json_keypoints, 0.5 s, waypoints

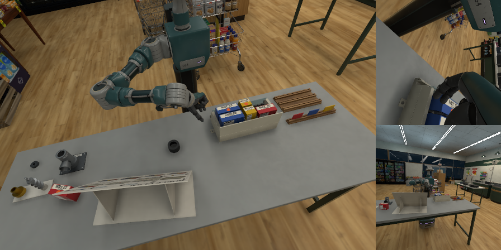R 423 -21 996, 23 40 -89, -94 31 -11, 51, tips 15 14 125, 24 79 125, 6 80 126, -10 40 66, -21 39 59. Base. Camera 954 -139 1603, -63 6 -78, 22 97 -11
{"arm": {"points": [394.7, -69.4, 1102.8, 456.2, -32.4, 1000.3, 389.6, -10.5, 992.5], "thumb": [15.3, 13.8, 124.6], "index": [23.9, 79.0, 125.2], "middle": [6.3, 79.7, 125.6], "ring": [-9.7, 39.9, 66.0], "little": [-21.4, 39.1, 59.1]}, "base": [0.0, 0.0, 0.000]}

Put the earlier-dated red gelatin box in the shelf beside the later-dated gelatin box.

{"arm": {"points": [418.7, -235.2, 1104.8, 484.5, -238.0, 998.5, 440.4, -183.2, 993.2], "thumb": [15.4, 13.6, 124.6], "middle": [6.3, 79.8, 125.5], "ring": [-9.8, 39.7, 65.9], "little": [-21.3, 39.2, 58.8]}}
